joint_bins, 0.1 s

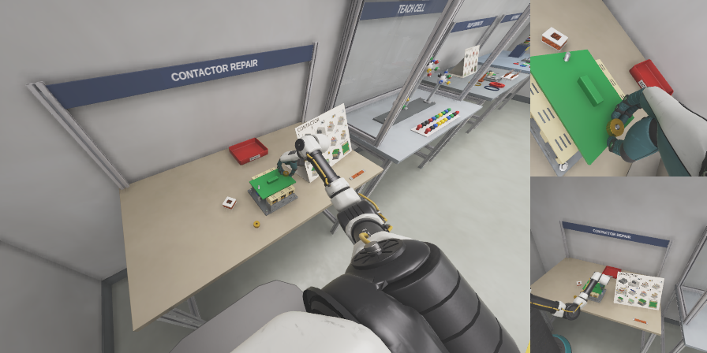R joints 22 40 82 58 -75 -33, 514 -444 116, -1 0 -100, 89 46 -1, 26, tips 14 28 124, 24 69 125, 6 69 125, -10 43 56, -22 41 51. Torso joints 455. Base. Head -32 46. Camera 60 -48 709, 59 -36 -72, -52 -85 0

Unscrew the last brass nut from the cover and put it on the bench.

122 121 138 97 130 170 69 128 128 128 128 128 128 128 128 128 128 128 128 128 128 128 128 128 128 128 128 128
